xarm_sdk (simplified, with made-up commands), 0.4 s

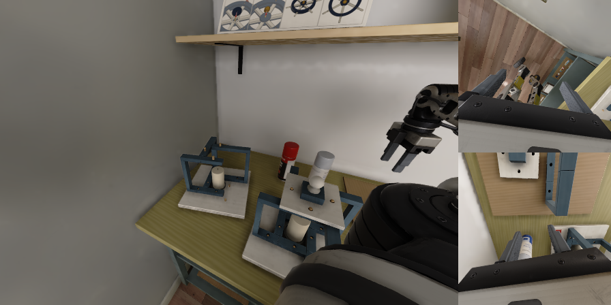R 71 -727 1060, 0 0 -100, -59 81 0, 53. L 300 238 1077, 0 0 -100, 64 -77 0, 110. Base. Head -40 33. Camera 108 -57 1363, 64 -54 -55, -65 -76 0
right.set_servo_cartesian([70.6, -726.6, 1059.7, 179.8, -0.1, -143.8])
right.set_gripper_position(409)
left.set_servo_cartesian([299.7, 238.4, 1076.5, -179.9, -0.2, 39.8])
left.set_gripper_position(850)
base.move(0.0, 0.0, 0.0)
head.move(-40.2, 33.1)

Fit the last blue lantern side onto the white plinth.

right.set_servo_cartesian([70.0, -727.3, 1059.5, 179.9, 0.0, -143.7])
left.set_servo_cartesian([299.6, 238.2, 1076.6, -179.9, -0.3, 39.8])
base.move(0.0, 0.0, -10.3)
